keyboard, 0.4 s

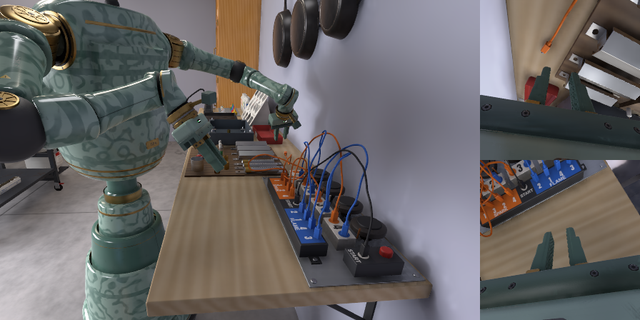R -43 222 578, 60 79 -9, -16 1 -99, 21. L 183 294 1110, 3 87 49, -96 16 -22, 30. Base. Camera 1214, 1 34 94, 100 -3 0

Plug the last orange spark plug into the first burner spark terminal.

R> x1 L> d22 f24 w32 i13 e7 j7
